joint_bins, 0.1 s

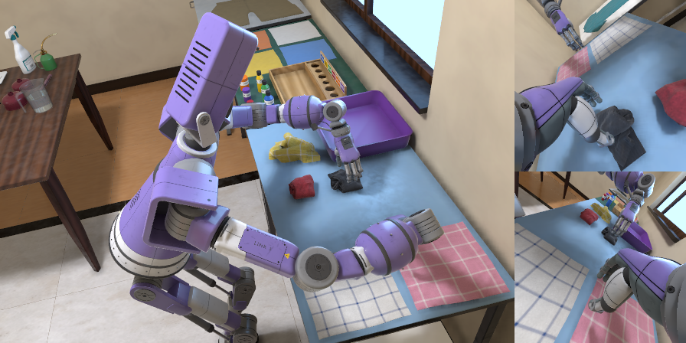R joints 93 25 -58 55 96 -83 -78, 585 -109 854, 0 0 -100, -17 99 0, 48, tips 15 15 124, 21 78 126, 4 79 125, -12 79 122. L joints 64 49 -33 89 82 -78 -55, 514 251 833, 1 8 -100, -28 96 7, 70, tips 15 -5 124, 21 -90 126, 4 -90 125, -13 -90 122. Torso joints 405. Base. Camera 302 -881 1876, -6 75 -66, 99 -3 -13

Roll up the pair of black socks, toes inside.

128 128 128 128 128 128 128 128 128 128 128 128 128 128 128 128 128 128 128 128 129 126 125 127 124 128 129 207 128 126 128 128 131 128 128 131 128 128 131 128 128 128 128 128
